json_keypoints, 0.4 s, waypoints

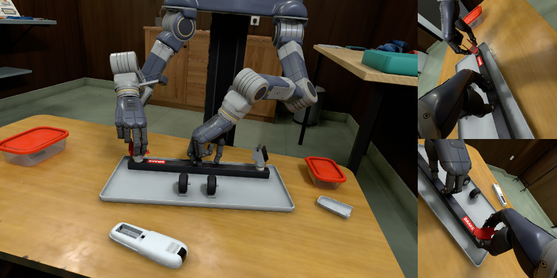R 513 -284 565, 0 0 -100, 94 33 0, 25, tips 15 27 124, 24 67 125, 6 67 125, -10 40 57, -21 40 52. L 520 -90 544, -1 12 -99, -5 99 12, 32, tips 14 -23 125, 23 -70 125, 6 -71 125, -10 -40 66, -21 -39 60. Base. Camera 1195 -140 901, -91 7 -40, 4 100 8
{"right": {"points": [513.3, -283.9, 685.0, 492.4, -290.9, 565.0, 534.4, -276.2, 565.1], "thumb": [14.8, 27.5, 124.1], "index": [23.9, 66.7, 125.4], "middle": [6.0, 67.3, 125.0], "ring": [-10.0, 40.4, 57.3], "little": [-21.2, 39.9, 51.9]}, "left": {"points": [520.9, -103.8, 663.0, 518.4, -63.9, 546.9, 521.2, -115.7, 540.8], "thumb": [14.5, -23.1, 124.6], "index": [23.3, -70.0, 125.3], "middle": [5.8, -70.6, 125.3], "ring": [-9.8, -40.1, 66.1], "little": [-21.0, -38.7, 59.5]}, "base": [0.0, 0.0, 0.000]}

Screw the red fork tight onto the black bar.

{"right": {"points": [513.5, -283.2, 685.2, 499.6, -278.6, 565.1, 528.2, -288.0, 565.2], "thumb": [20.2, 66.6, 106.0], "index": [21.0, 45.6, 118.1], "middle": [5.2, 46.9, 115.9], "ring": [-10.2, 42.5, 56.1], "little": [-20.9, 40.2, 51.3]}, "left": {"points": [520.6, -103.6, 655.0, 517.2, -59.3, 540.1, 521.0, -114.7, 532.3], "thumb": [14.6, -22.4, 124.6], "index": [23.7, -76.9, 126.3], "middle": [6.0, -70.4, 126.2], "ring": [-9.8, -40.2, 65.9], "little": [-20.7, -38.6, 59.5]}, "base": [-0.3, -0.5, 0.000]}
